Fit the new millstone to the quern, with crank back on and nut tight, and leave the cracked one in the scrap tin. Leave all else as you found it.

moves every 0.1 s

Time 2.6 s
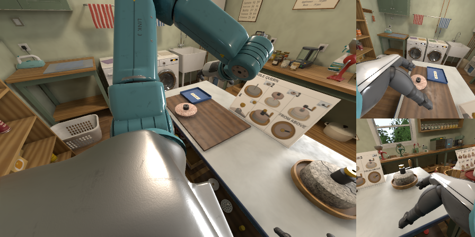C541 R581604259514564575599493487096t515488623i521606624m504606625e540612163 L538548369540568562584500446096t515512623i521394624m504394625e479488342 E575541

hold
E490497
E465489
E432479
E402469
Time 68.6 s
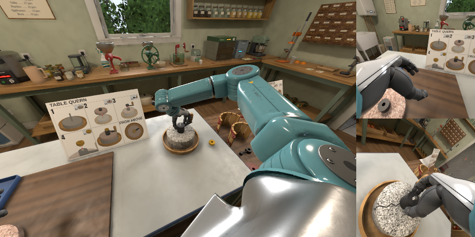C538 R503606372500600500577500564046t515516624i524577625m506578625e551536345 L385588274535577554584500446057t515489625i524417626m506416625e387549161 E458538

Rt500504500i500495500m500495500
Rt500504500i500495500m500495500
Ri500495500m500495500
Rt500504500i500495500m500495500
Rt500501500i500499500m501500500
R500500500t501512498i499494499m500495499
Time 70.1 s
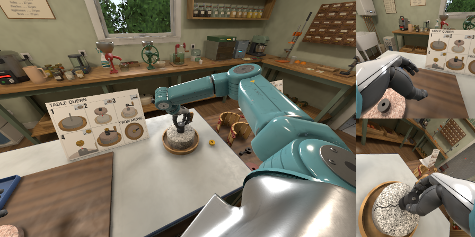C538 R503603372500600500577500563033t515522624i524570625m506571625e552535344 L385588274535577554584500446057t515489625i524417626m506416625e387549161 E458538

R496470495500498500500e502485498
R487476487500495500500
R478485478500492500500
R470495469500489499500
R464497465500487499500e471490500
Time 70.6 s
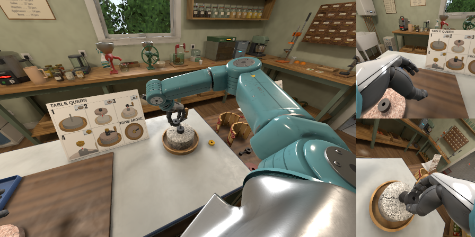C538 R495594363500600500570500572033t515522624i524570625m506571625e548531344 L385589274535577554584500446057t515489625i524417626m506416625e387549161 E458538

R462499462500486500500e465486498
R463499461500485500500e465489494
R464499463500486500500e466494495
R467499466500487500500e467497494
R470499470500489500500e470493492
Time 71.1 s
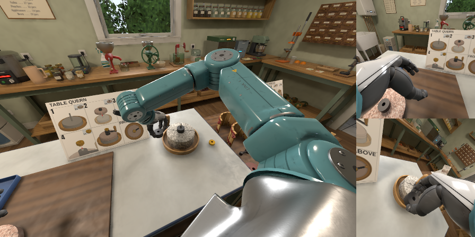C538 R476593343500600500549500587033t515522624i524570625m506571625e530525341 L385588274535577554584500446057t515489625i524417626m506416625e387549161 E458538

R474499474500490500500e473487490
R479499479500492500500e477488490
R484499484500494500500
R491499490
hold
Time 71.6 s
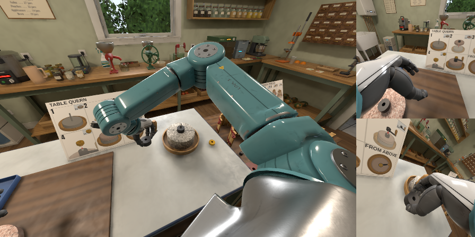C538 R466593333500600500538500593033t515522624i524570625m506571625e519521337 L385588274535577554584500446057t515489625i524417626m506416625e387549161 E458538

hold
hold
R500500500500499500500 B499500497
B499499489
B498499477
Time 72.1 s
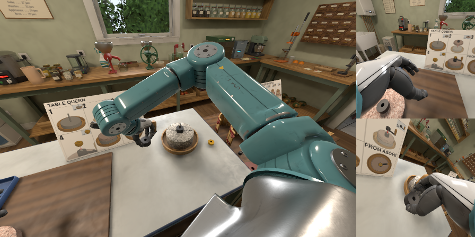C538 R466593333500600500537500593033t515522624i524570625m506571625e519521337 L385588274535577554584500446057t515489625i524417626m506416625e387549161 E458538

R501499501 B497499464
B495499453
B494499444
B494499437
B494499431
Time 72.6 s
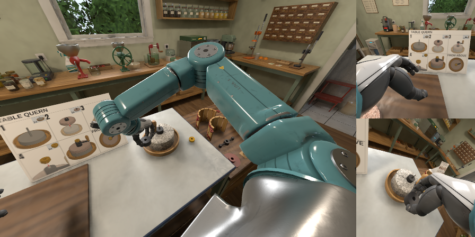C538 R466593333500600500537500593033t515522624i524570625m506571625e519521337 L385588274535577554584500446057t515489625i524417626m506416625e387549161 E458538

B493498427
B493498425
B493498425
B493499428
B493499432
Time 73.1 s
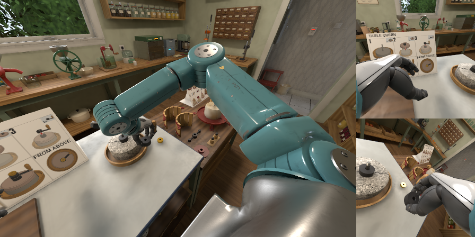C538 R466593333500600500537500593033t515522624i524570625m506571625e519521337 L385588274535577554584500446057t515489625i524417626m506416625e387549161 E458538

B494499438
B495498446
B496499455
B497499466
B498499478
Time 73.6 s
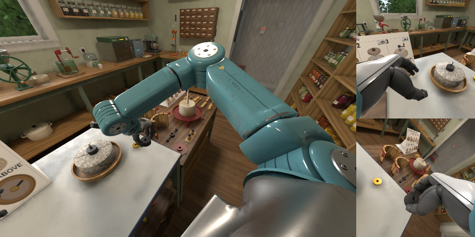C538 R466593333500600500537500593033t515522624i524570625m506571625e519521337 L385588274535577554584500446057t515489625i524417626m506416625e387549161 E458538

B499500490
hold
hold
hold
hold
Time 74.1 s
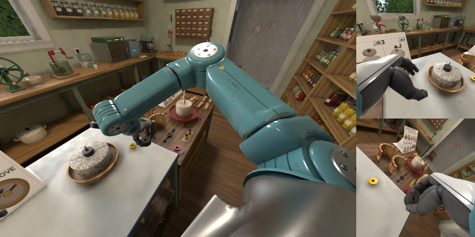C538 R466593333500600500537500593033t515522624i524570625m506571625e519521337 L385588274535577554584500446057t515489625i524417626m506416625e387549161 E458538

hold
E511500
E534498
E566496
E597494
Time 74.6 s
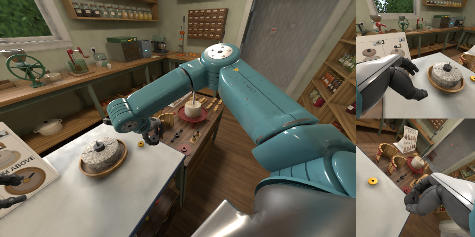C538 R479593337500600500548500588033t515522624i524570625m506571625e532522334 L391588288541577549577500436057t515489625i524417626m506416625e380549176 E465538

E624493
E642492
E649491
E646491
E632492
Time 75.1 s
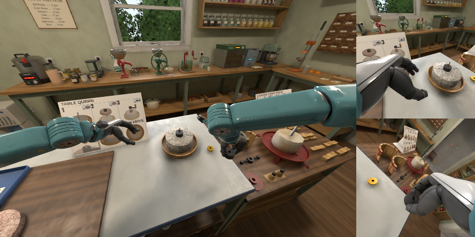C536 R558594323500600500595500532033t515522624i524570625m506571625e596523285 L461589346564577508513500401057t515489625i524417626m506416625e376550272 E508535

E609494
E577495
E543497
hold
hold
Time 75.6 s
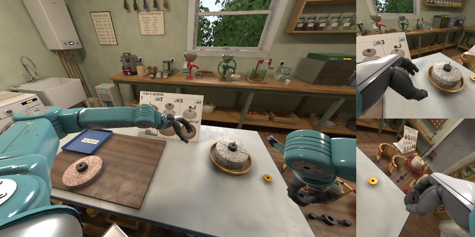C534 R591594292500600500600500492033t515522624i524570625m506571625e611523243 L511590352562577483473500404057t515489625i524417626m506416625e404551318 E531534

hold
hold
hold
hold
L510500501502503503500m500501500
L522500501504506506500
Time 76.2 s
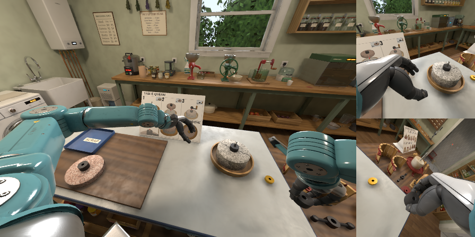C534 R592594291500600500600500491033t515522624i524570625m506571625e611523242 L515590353559579481469501405057t515489625i524417626m506417625e407551320 E532534

L532500502506508508500
L536500502507509510500
L538500502507511511500
L539500502508511511500
L540500503508511511500
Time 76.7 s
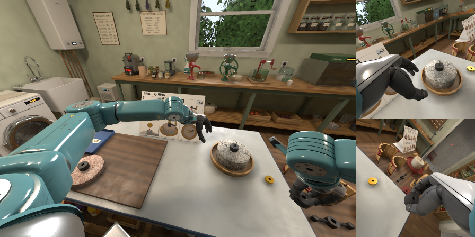C534 R592594291500600500600500491033t515522624i524570625m506571625e611523242 L534591354539590483451505413057t515489625i524417626m506417625e427552330 E532534

L540500503508511511500
L540501502508511511500
L540500502508510511500
L540501502508510510500
L539501501508510510500
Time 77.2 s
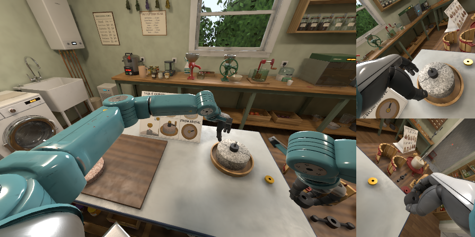C534 R592594291500600500600500491033t515522624i524570625m506571625e611523242 L554591356517598490434504425057t515489625i524417626m506417625e454548334 E532534

L536501501507510510500
L532501501507509509500
L528503501506507507500
L523507501505506506500
L516512501503504504500
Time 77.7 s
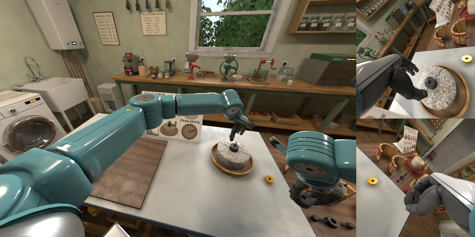C534 R592594291500600500600500491033t515522624i524570625m506571625e611523242 L569594357501600498423500436057t515489625i524417626m506417625e476545330 E532534

L510516501502503502500
L505515500
L501512500
L500507500
L500504500
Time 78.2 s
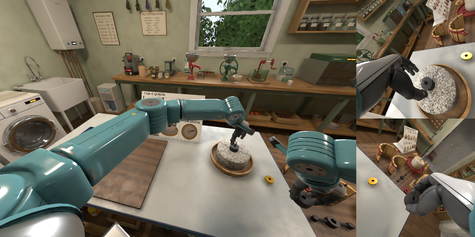C534 R592594291500600500600500491033t515522624i524570625m506571625e611523242 L571600357500600500422500437057t515489625i524417626m506417625e480548328 E532534

L500502500
hold
hold
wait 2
L502513501t500498500i500501500m500501500
L503525502t500491499i500504499m500505499
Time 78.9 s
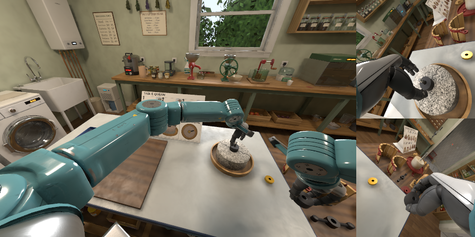C534 R592594291500600500600500491033t515522624i524570625m506571625e611523242 L571604358500600499422500437055t515488625i524418626m506418625e481550328 E532534

L503528502t500497500i500501500m500502500
L502524501501500500500t500501500i500501500
L500519500
L500513500t500502500m500499500
L500507500
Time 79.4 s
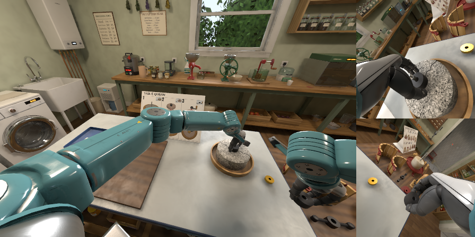C534 R592594291500600500600500491033t515522624i524570625m506571625e611523242 L572614358500600500422500437053t515487624i524419625m506419625e483555326 E532534

hold
hold
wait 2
Lt500495500i500505500m500505500
L501500500
Lt500495500i500505500m500505500
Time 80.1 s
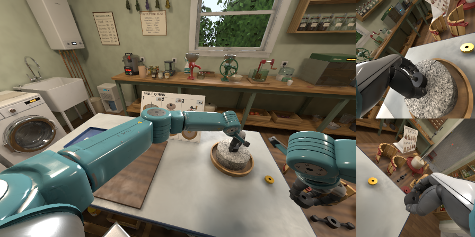C534 R592594291500600500600500491033t515522624i524570625m506571625e611523242 L572615358500600500422500437045t515483624i524424625m506423625e483556326 E532534

Lt500496500i500505500m500505500
Lt500496500i500505500m500505500
Lt500496500i500505500m500505500
Lt500501500i500505500m500505500
Lt500499500i500501500m500501500
Rt502531490i497482495m501484495 Lt501483496i499508498m500507497
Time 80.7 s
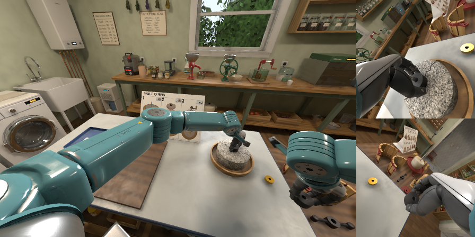C534 R592595291500600500600500491033t515522624i524570625m506571625e611523241 L572615358500600500422500437037t515482625i524429626m506429626e483556326 E532534

Lt503466489i498515495m500514494
Lt504457483i497521493m499519492
hold
L500499500t505458483i497523493m499520492
L500498501
L500497501
L500496500
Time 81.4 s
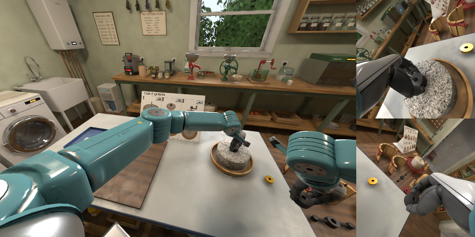C534 R592595291500600500600500491033t514522624i523570625m507571625e611523241 L572614358500600500422500437032t514478624i524430625m505430625e483556326 E532534

Rt504531490m499484494
L500496501
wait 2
L500491500
L500486500
L500477500
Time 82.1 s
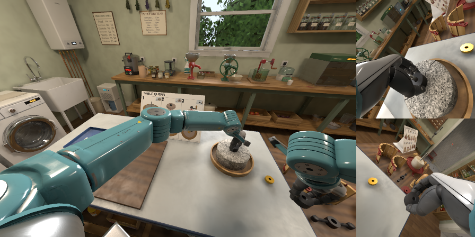C534 R592595291500600500600500491033t514522624i523570625m507571625e611523241 L572614358499600500422500437032t516478624i524430626m505431625e482555326 E532534

Rt505531490 L500468499
L500461499
L500453499
L500455499
L500461499
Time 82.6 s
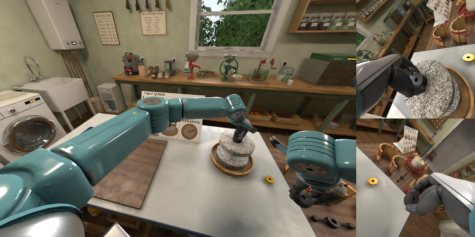C534 R592594291500600500600500491033t516522624i523570625m507571625e611523241 L572596358500600500422500437032t516478624i524430625m505431625e481546327 E532534

L500469499
L500473500
L500478499
L500482499
L499488499
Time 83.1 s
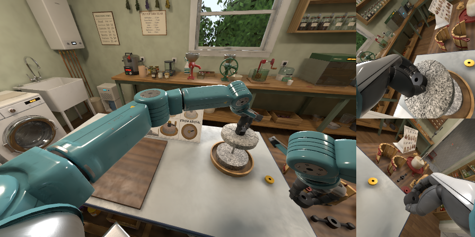C534 R592595291500600500600500491033t516522624i523570625m507571625e611523241 L572586358500600500422500437032t516478624i524430625m505431625e482541327 E532534

hold
hold
hold
L495494499500499500500
L490494498500498500500
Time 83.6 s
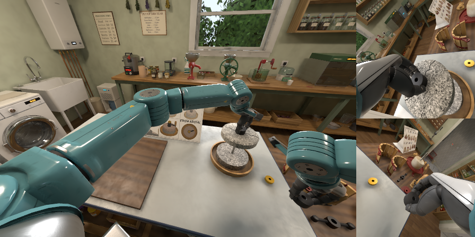C534 R592595291500600500600500491033t516522624i523570625m507571625e611523241 L572585358500600500423500437032t516478624i524430625m505431625e481541327 E532534

L483495498500497500500
L477495498500496500500
L470494499500494500500
L464494498500493500500
L457495498500491500500
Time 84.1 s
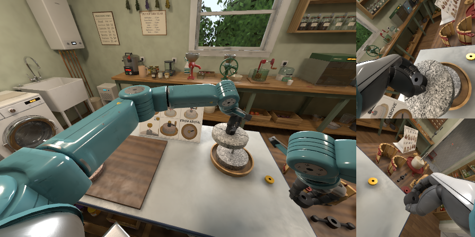C534 R592595291500600500600500491033t516522624i523570625m507571625e611523241 L558585357500600500429500430032t516478624i524430625m505431625e468540332 E532534

L452495499500490500500
Rt502532489i499483495 L449496501500490500500
L448498502500490501500
L447499503499490501500
L448499504499489501500
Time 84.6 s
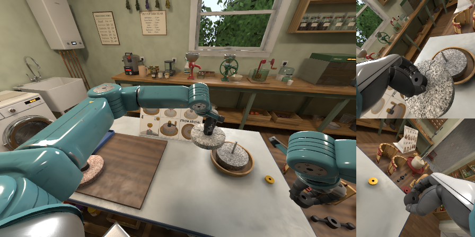C534 R592595291500600500600500491033t515522624i524570625m507571625e611523241 L532586358500600500443501418032t516478624i524430625m505431625e444540334 E532534

Rm498483493 L448500505500489500500
L448500505500490500500
L447500505500490501500
L448500505500489501500
L448500505500489501500
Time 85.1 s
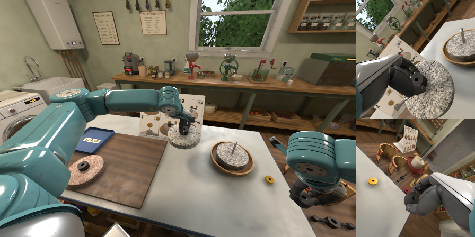C534 R592595291500600500600500491033t515522624i524570625m506571625e611523241 L504589360500600501460501408032t516478624i524430625m505431625e421542328 E532534

L448500505499490500500
L448500505499490500500
L448500505500489500500
L449499505500489501500
Rt504532489 L449499505500490501500
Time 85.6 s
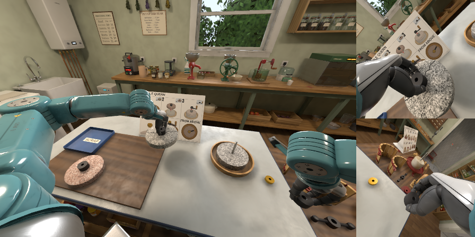C534 R592595291500600500600500491033t515522624i524570625m506571625e611523241 L479592363501600500477500403032t516478624i524430625m505431625e401543316 E532534

L449500505500490500500
L448500505500489500500
L448500505500489501500
L448500505500490501500
L449500505500490500500
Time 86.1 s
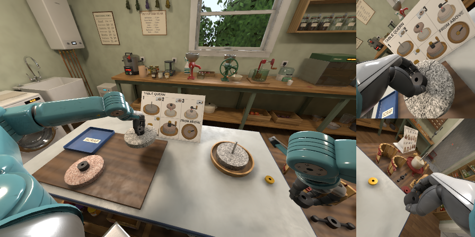C534 R592595291500600500600500491033t516522624i524570625m506571625e611523241 L449595366500600500497500400032t516478624i524430625m505431625e387542300 E532534

L449499505501489500500e483501473
L449500507501489500500e486502476
L449499510500489500500e490503481
L450499512500490500500e494500486
L451500513500490501500
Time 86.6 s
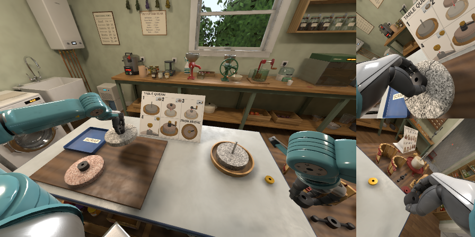C534 R592594291500600500600500491033t516522624i524570625m506571625e611523241 L422597371501600500517500401032t516478624i524430625m505431625e381543288 E532534

L451500514500489501500
L451499514501489500500
L451499514501489500500
L451499514501490501500
L454499514500490501500e501503503
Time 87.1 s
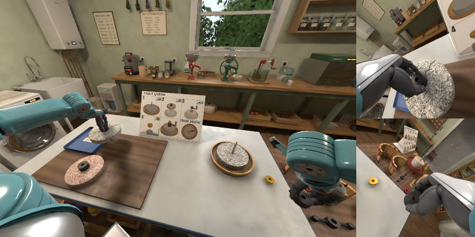C534 R592595291500600500600500491033t516522624i524570625m506571625e611523241 L395600378500600500536500407032t516478624i524430625m505431625e380542286 E532534

L457499512500491500500
L462499511501492500500
L466500509501492501500
L471502507500493501500
L475504506500495500500
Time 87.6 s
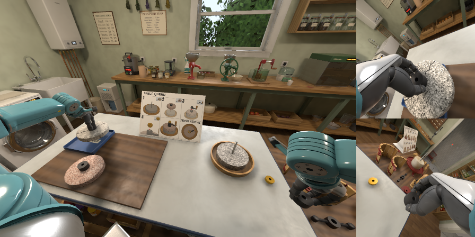C534 R592594291500600500600500491033t516522624i524570625m506571625e611523241 L375603384500600500549500413032t516478624i524430626m505431625e382543290 E532534

L478506505501496500500
L481506504501496501500
L484506502500496501500
L486506501500497500500
L489504500501497500500
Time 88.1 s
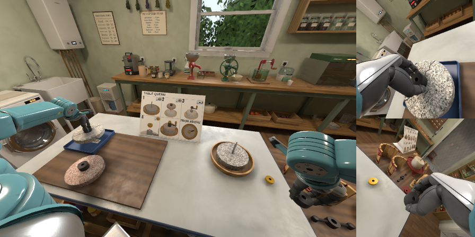C534 R592594291500600500600500491033t516522624i524570625m506571625e611523241 L364610386500600500555499417032t516478624i524430625m505431625e384543295 E532534

L492501500
L497498500
hold
hold
hold
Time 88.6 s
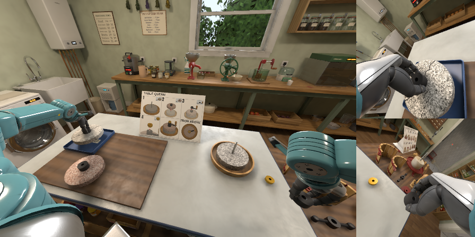C534 R592594291500600500600500491033t516522624i524570625m506571625e611523241 L362612387500600500557500418032t516478624i524430625m505431625e385544296 E532534

L500499498
L500504499
L500508499
L500508500
L500508499
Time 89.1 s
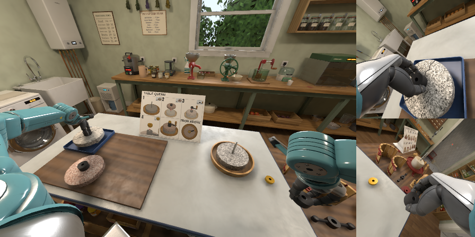C534 R592594291500600500600500491033t516522624i524570625m506571625e611523241 L362617387500600500557500418032t516478624i524430625m505431625e386544298 E532534

L500507499
L500505499
L500503499
L500501500
L500500499
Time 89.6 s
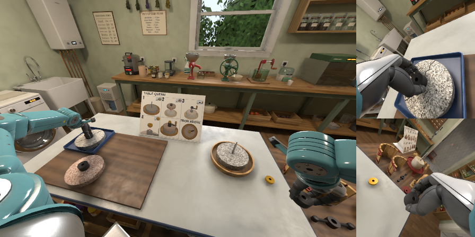C534 R592594291500600500600500491033t516522624i524570625m506571625e611523241 L362623387500600500557500418032t516478624i524430625m505431625e387545300 E532534

hold
hold
hold
L500502499t501478494i498511497m501511496
Rt502531490i497483495m500484494 L500503499t500499500i500501500m500501500
Lt500501500i500499500m500499500
